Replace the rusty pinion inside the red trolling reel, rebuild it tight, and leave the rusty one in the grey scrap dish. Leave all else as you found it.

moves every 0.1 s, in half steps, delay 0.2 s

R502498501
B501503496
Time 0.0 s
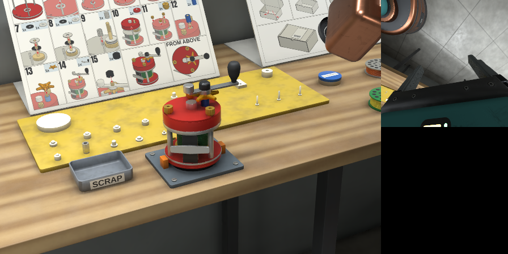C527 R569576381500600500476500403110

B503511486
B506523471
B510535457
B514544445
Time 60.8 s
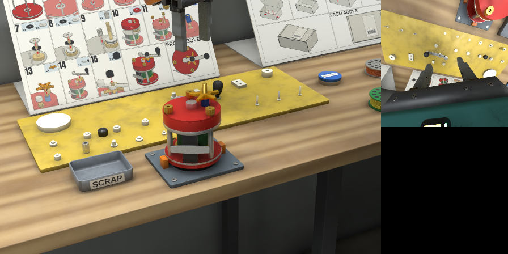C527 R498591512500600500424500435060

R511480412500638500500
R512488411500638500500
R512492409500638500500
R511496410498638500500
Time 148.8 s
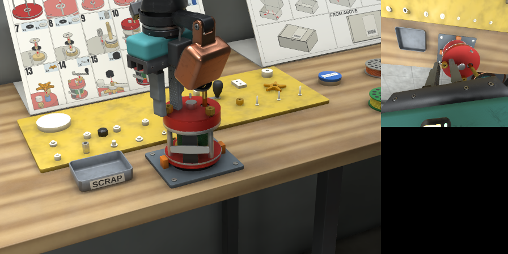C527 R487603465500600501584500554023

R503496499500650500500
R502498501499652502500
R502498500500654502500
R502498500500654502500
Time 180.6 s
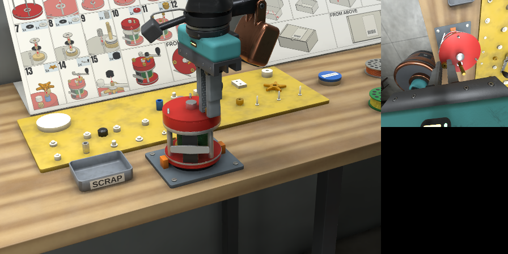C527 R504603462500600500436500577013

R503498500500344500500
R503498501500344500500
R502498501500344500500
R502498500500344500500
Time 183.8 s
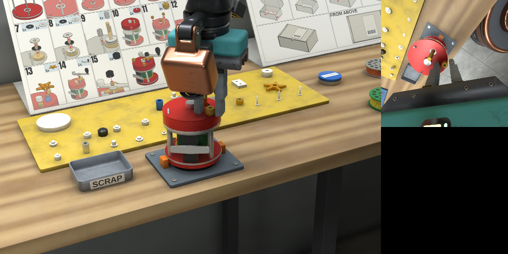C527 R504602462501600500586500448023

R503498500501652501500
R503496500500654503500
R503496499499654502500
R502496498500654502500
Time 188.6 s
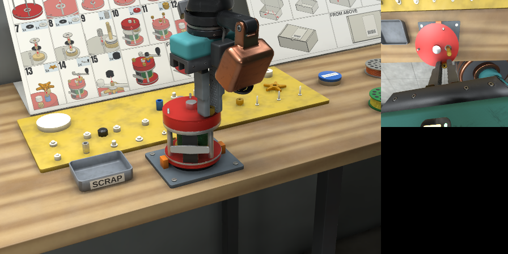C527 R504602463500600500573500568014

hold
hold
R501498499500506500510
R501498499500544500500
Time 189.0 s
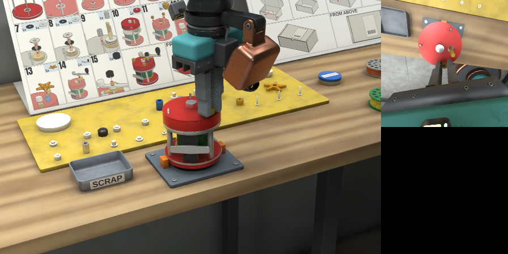C527 R504602463500600500569500573014

R501498499500590500500
R503496500500626500500
R503496500500644500500
R502496501500650500500
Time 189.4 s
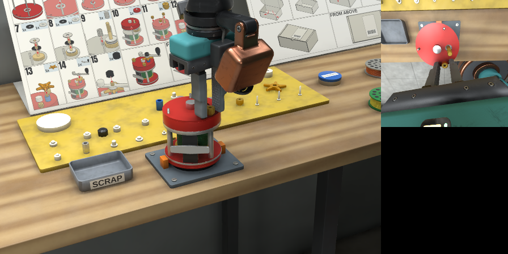C527 R504602462500600500589500545024

R502498501500652500500
R502498500500654500500
R504498499500654502500
R504496501501654502500
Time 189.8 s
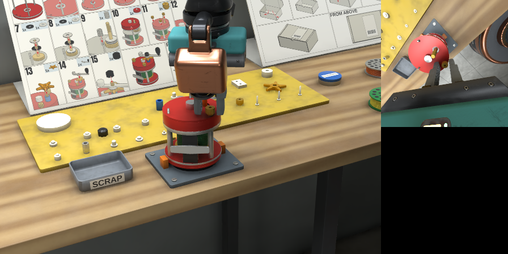C527 R504602462501600500594499467024

R503496501501652502500
R503496500500652500500
R503498500500652500500
R503498499500654500500
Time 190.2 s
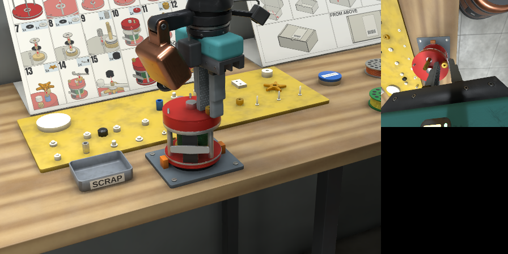C527 R504602463500600500541500409024

R502498498502654500500
R502498500502654500500
R502498500500654502500
R503498501501654502500
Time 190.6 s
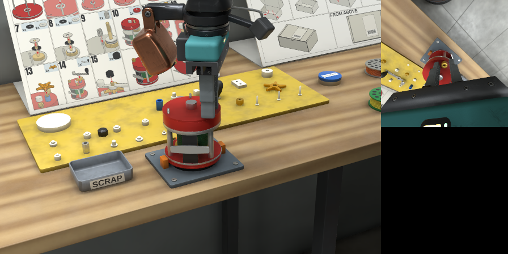C527 R504602462501600500452500412024

R503496501501652502500
R503496500500652500500
R503496499500652500500
R503498499500654500500
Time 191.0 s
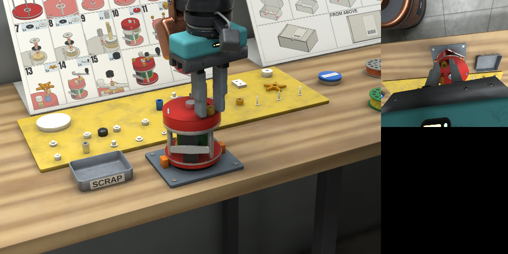C527 R504602463500600500406500465024

R502498500500654500500
R502498500500654500500
R502498499500652500500
R502496499500652500500
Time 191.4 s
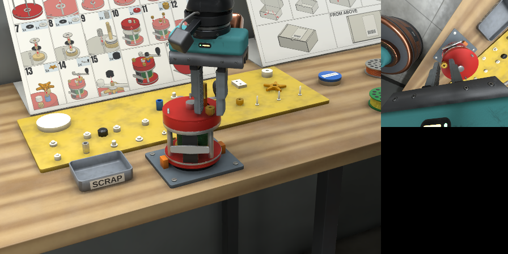C527 R504602463500600500410500544024

R503496500500652500500
R503496500500626500500
R503498499500582500485
R503498499500512500500
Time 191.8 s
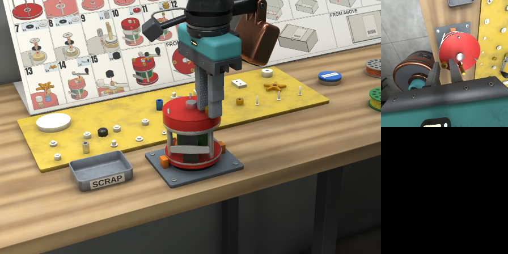C527 R504602462500600500468500595024

R502498500500440500500
R502498500500388500500
R502498501500360500500
R502498501500350500500
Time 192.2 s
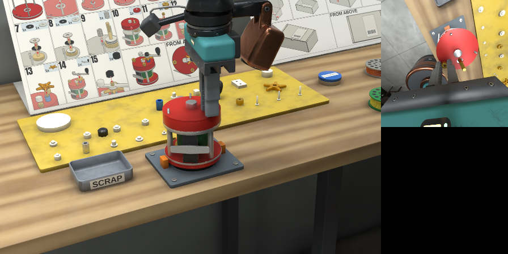C527 R504602462500600500450500587013

R503498500500346500505
R503498500500344500500
R503498501500344500500
R503498501500344500500
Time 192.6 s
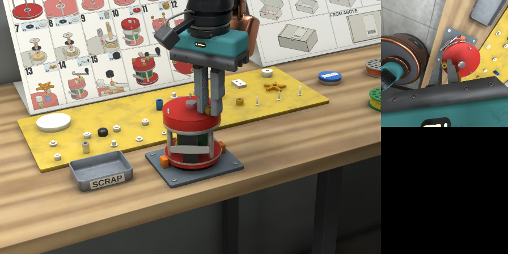C527 R504602462500600500406500533014

R502498500500344500500
R502498500500344500500
R502498501500344500500
R502498501500344500500
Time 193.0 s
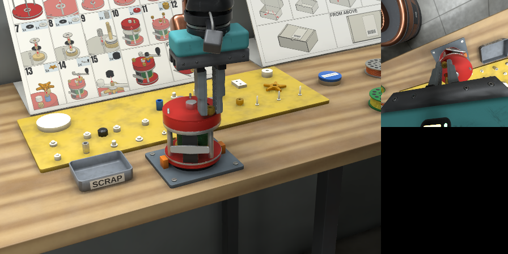C527 R504602462500600500417500444014

R500498500500344500500
R500498500498344501500
R500498500498346501500
R500498500498346500500
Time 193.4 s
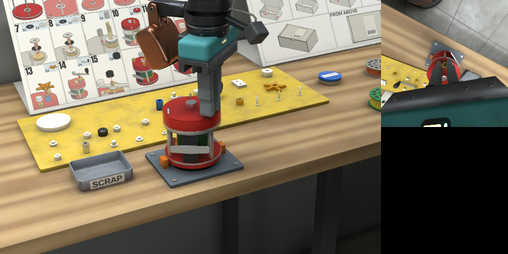C527 R504602462501600500475500403014

R500498500498344500500
R500498500500344500500
R500498500499344502500
R500498500499344502500
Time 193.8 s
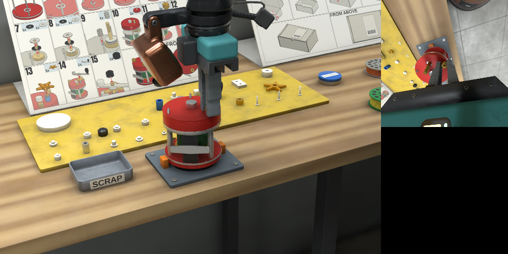C527 R504602463501600500555500416014

R501498499499344501500
R502498499500344500500
R502498499500344500500
R502498500500344500500
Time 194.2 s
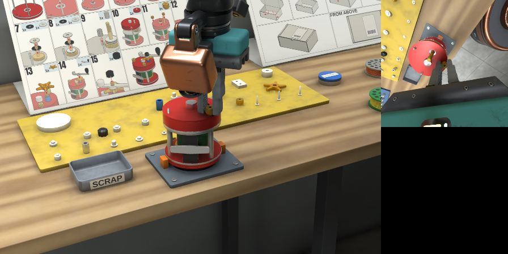C527 R504602463500600500599500484014

R502498498500346500500
R502498499500374500500
R503498499500418500510
R501498498500488500500
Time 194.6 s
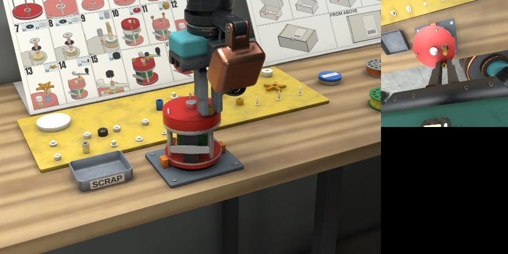C527 R504602463500600500576500565014

R501498499500558500500
R503496500500610500500
R503496500500638500500
R502496501500648500500
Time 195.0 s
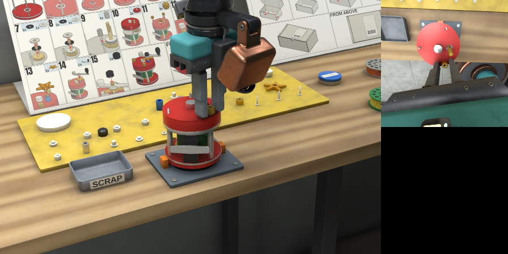C527 R504602462500600500586500551024

R502498501500652500500
R502498500500652500500
R504498500500654500500
R504498499501654502500
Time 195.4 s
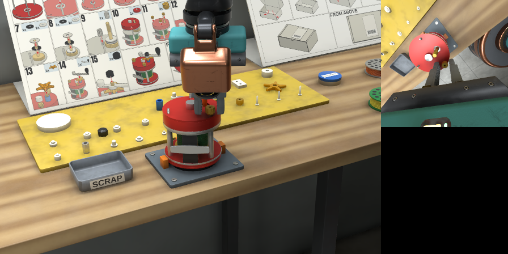C527 R504602462501600500597499475024

R503498501501654502500
R503496500501652502500
R503496500500652500500
R503496499500652500500
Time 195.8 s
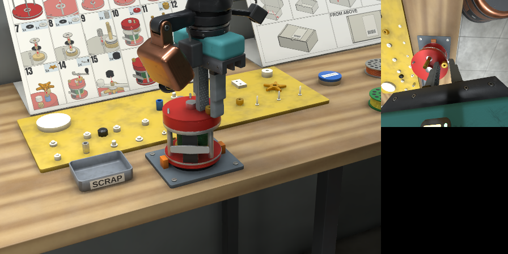C527 R504602463500600500539500408024

R502498499500654500500
R502498500502654500500
R502498500502654500500
R502498499501652502500
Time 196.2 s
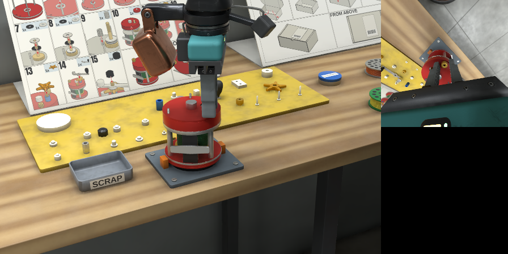C527 R504602462501600500469500405024

R502498499501652502500
R503496500501652501500
R503496500500654500500
R503496499500654500500
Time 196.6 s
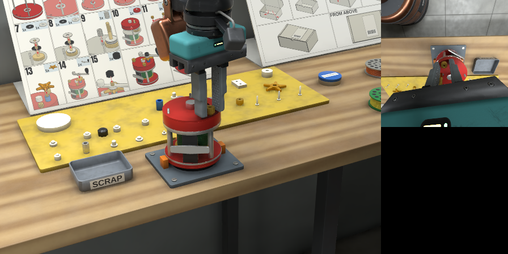C527 R504602462500600500410500457024

R502498500500654500500
R502498500500654500500
R502498500500652500500
R503498501500652500500
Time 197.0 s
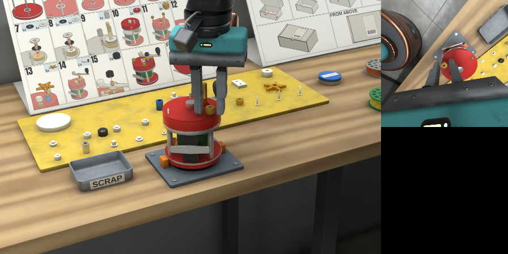C527 R504602462500600500411500546024

R503498501500652500500
R503498500500640500500
R503496499500600500500
hold
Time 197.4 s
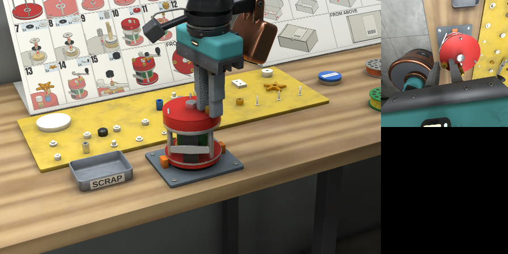C527 R504602463500600500470500595024

hold
hold
hold
hold
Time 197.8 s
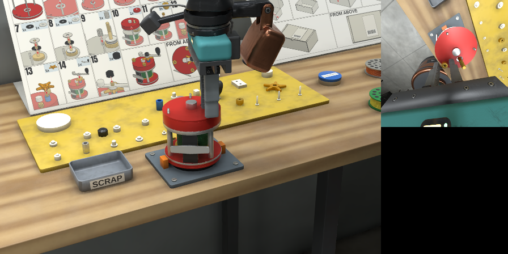C527 R504602462500600500485500599024

R502498500500454500486
R502498500500408500500
R502498500500370500500
R502498501500352500500
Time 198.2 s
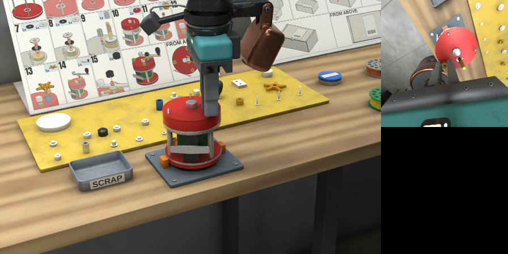C527 R504602462500600500469500595014

R503498499500348500496
R503498500500344500504
R503498500500344500500
R503498501500344500500
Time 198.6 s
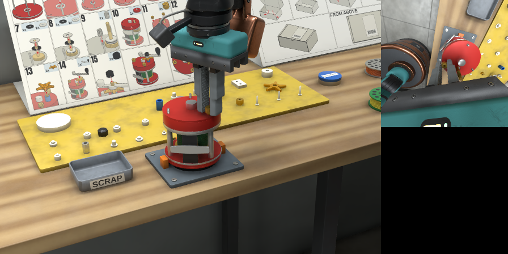C527 R504602462500600500406500535014

R502498501500344500500
R502498500500346500500
R502498500500344500500
R502498501500344500500
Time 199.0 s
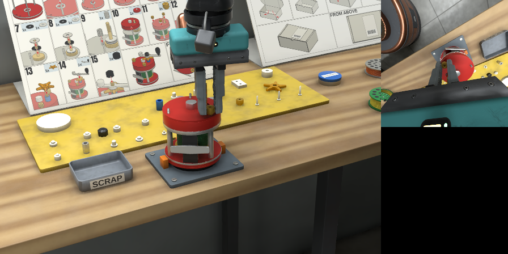C527 R504602462500600500407500464014

R502498501499344502500
R500498500499344501500
R500498500498344501500
R500498500498344501500
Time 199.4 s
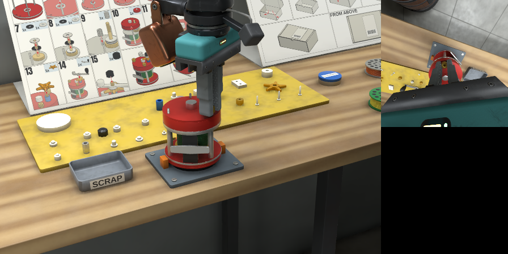C527 R504602462500600500473500404014

R500498500500346500500
R500498500500346500500
R500498500500344500500
R500498500500344500500
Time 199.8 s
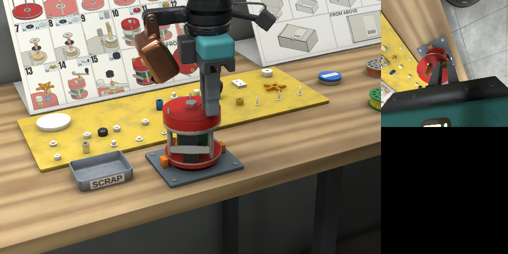C527 R504602463500600500553500415014

R501498498498344499500
R502498499499344498500
R502498499499344498500
R502498499498344501500
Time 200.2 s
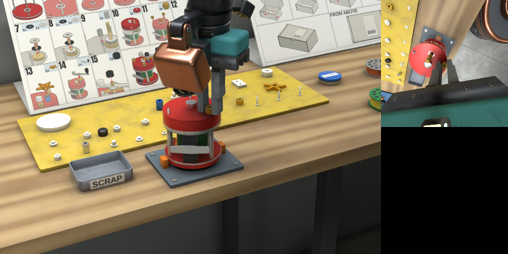C527 R504602463500600501598500481014

R502498498498344500500
R502498498498352500500
R503498499500390500500
R503498499500442500510
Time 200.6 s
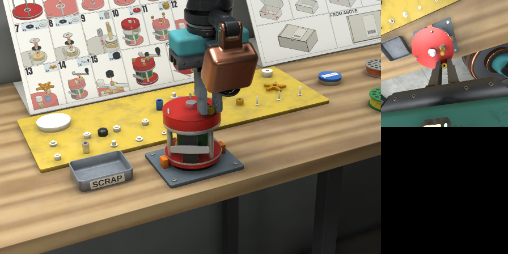C527 R504602463500600500586500551014

R501498498500518500500
R501498499500580500500
R503498500500624500500
R503498500500644500500
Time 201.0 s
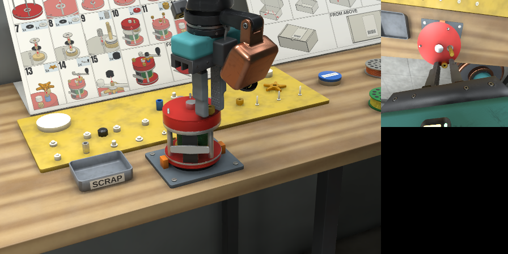C527 R504602462500600500580500560024

R503496499500650500500
R502496501500652500500
R502496500500654500500
R502498502500654502500
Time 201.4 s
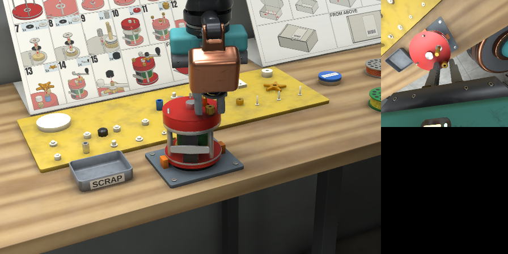C527 R504602462501600500599499487024

R503498501501654502500
R503498501501654502500
R504498499500654500500
R503498500500652500500
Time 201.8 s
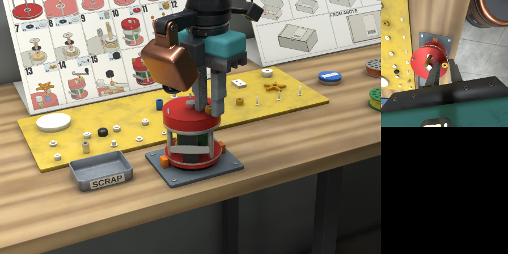C527 R504602463500600500558500419024

R503496499500652500500
R502496500500652500500
R502496500502654500500
R502498500502654500500
